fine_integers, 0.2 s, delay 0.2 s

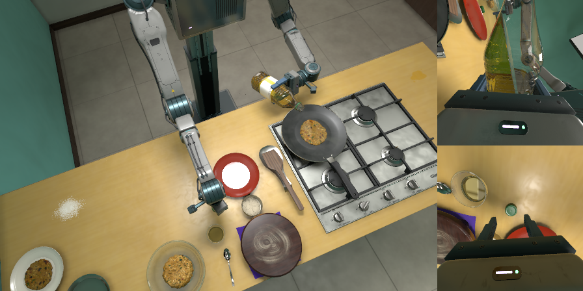R 743 -240 78, 0 0 -100, -96 -26 0, 60. L 405 176 159, 18 -98 -3, -24 -7 97, 79. Camera 974 -273 1167, -39 12 -91, 37 93 -4
74270,-24014,7814,-24950,19037,-39,6010,40462,17637,15900,16098,-544,3366,7914

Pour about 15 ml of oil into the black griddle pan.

74254,-24004,7822,-24943,19032,-30,6010,40287,17566,15853,16001,-135,2950,6913
